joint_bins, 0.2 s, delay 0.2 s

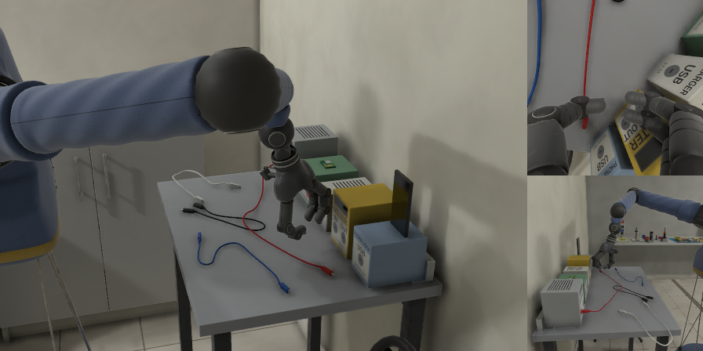R joints 116 50 -120 124 -65 -10 131, 718 -263 65, 33 4 -94, 82 49 30, 26, tips 0 -25 159, 15 23 160, -15 23 160. Torso joints 575. Camera 181 -1455 778, 31 86 -41, 94 -34 0

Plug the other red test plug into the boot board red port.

127 134 126 123 124 133 126 43 128 128 128 128 128 128 128 128 128 128
